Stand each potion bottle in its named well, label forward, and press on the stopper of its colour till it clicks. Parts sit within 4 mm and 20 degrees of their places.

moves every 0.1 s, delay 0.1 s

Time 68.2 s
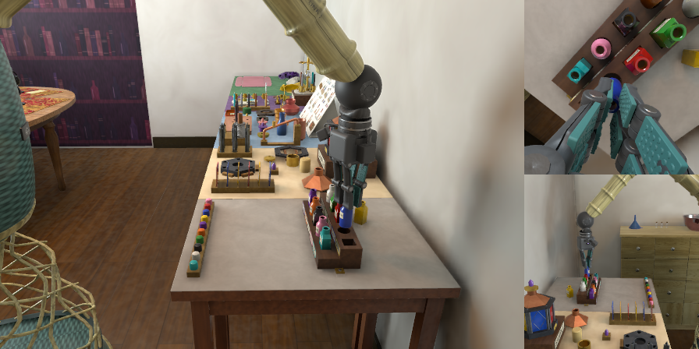C523 R545590433500600500587500549010e461450409

R498507502
R498511501
R499512501
R500511500
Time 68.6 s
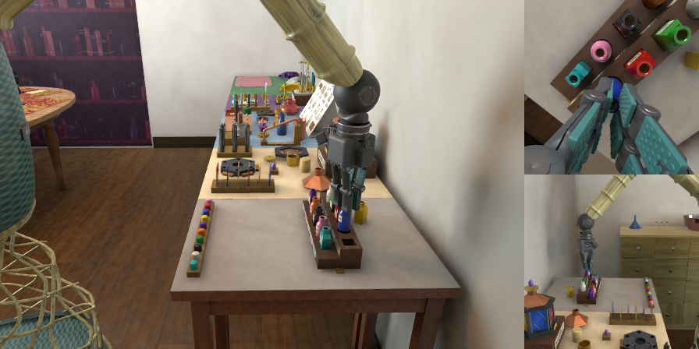C523 R545593434500600500587500549010e462451410

R500510500
hold
hold
hold
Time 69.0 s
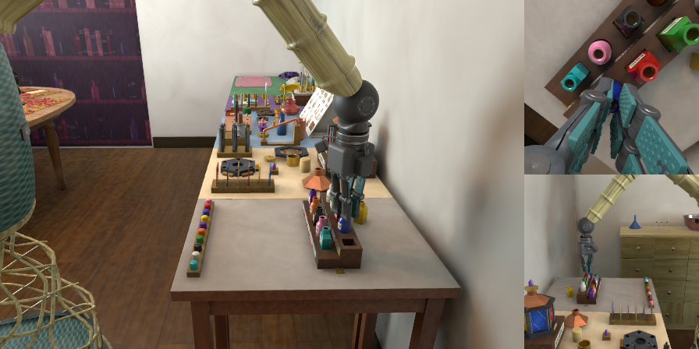C523 R545596434500600500587500549010e463453410

hold
R500500500500500500519
hold
hold
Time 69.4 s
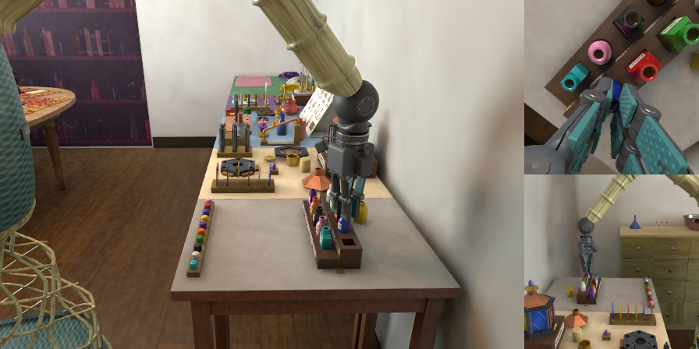C523 R545597434500600500587500549017e463454410

hold
R500498500
R500492500500501500500
R500485501500502500500
